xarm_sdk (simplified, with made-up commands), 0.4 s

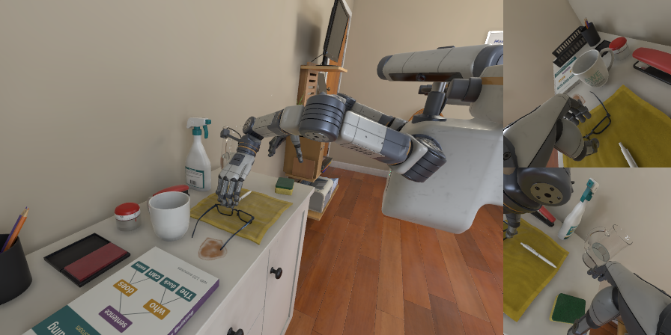R 439 55 143, 0 0 -100, 100 0 0, 96, tips 15 -12 123, 21 106 124, 4 106 125, -13 107 122, -28 104 102. L 501 319 65, 0 -1 -100, -3 -100 1, 39, tips 15 -20 124, 21 -74 125, 4 -74 125, -12 -75 122, -27 -77 109. Camera 145 854 396, 45 -83 -34, -87 -49 5
right.set_servo_cartesian([439.3, 55.3, 143.1, 180.0, 0.0, 89.9])
right.set_gripper_position(850)
right.move_thumb(14.9, -12.0, 123.1)
right.move_index(21.1, 105.6, 124.2)
right.move_middle(3.9, 106.3, 125.3)
right.move_ring(-12.6, 106.7, 121.6)
right.move_little(-28.2, 104.3, 102.2)
left.set_servo_cartesian([500.9, 319.2, 65.4, 179.4, 0.2, -1.8])
left.set_gripper_position(350)
left.move_thumb(15.2, -19.8, 124.1)
left.move_index(21.0, -74.2, 125.4)
left.move_middle(4.1, -74.3, 125.2)
left.move_ring(-12.5, -74.9, 121.7)
left.move_little(-27.4, -76.7, 109.1)

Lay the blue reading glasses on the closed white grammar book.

right.set_servo_cartesian([439.3, 55.3, 143.0, 180.0, 0.0, 89.9])
left.set_servo_cartesian([501.6, 321.9, 53.6, 179.4, 0.2, -2.1])
left.set_gripper_position(272)
left.move_thumb(15.2, -23.8, 124.1)
left.move_index(21.0, -69.2, 125.4)
left.move_middle(4.1, -69.3, 125.2)
left.move_ring(-12.5, -69.9, 121.7)
left.move_little(-27.4, -71.7, 109.1)
